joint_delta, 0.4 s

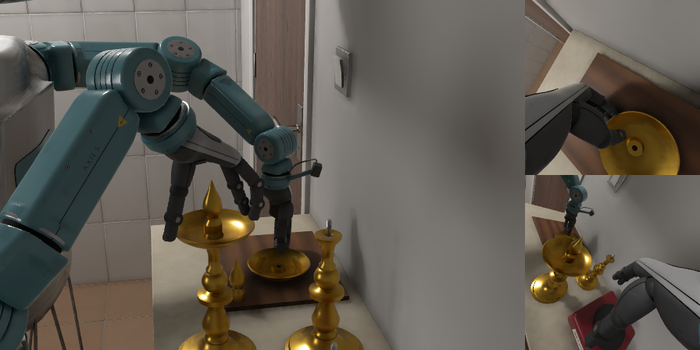R joints 56 58 -19 125 81 -95 16, 421 -262 314, 0 0 -100, 82 57 0, 96, tips 15 -12 123, 21 106 124, 4 106 125. L joints 95 27 -124 70 -77 58 -57, 547 189 36, -7 -60 -80, -10 -79 60, 20, tips 15 -29 125, 21 -64 126, 4 -65 126. Torso joints 352. Base. Camera 452 -990 648, 4 93 -35, 100 -5 0

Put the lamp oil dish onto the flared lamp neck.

R499500500500500500500500t500500500 L498503500498500498495488t500494500i500506500m500506500
